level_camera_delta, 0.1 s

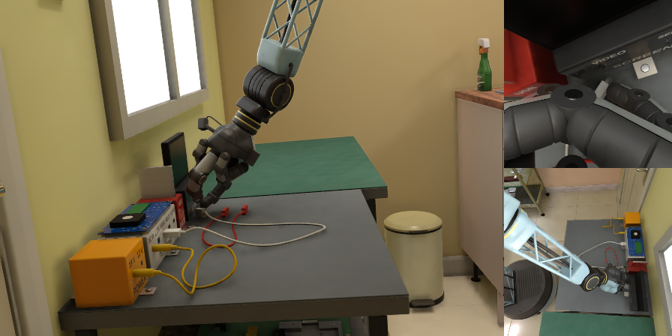R -140 279 1121, -61 79 -8, 38 38 84, 20, tips 0 -13 165, 30 -53 59, 0 31 178, -30 -54 58. Camera 1126, -2 20 98, 100 10 0

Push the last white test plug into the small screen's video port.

R500503499517504495501t500499500i500501498r500501498
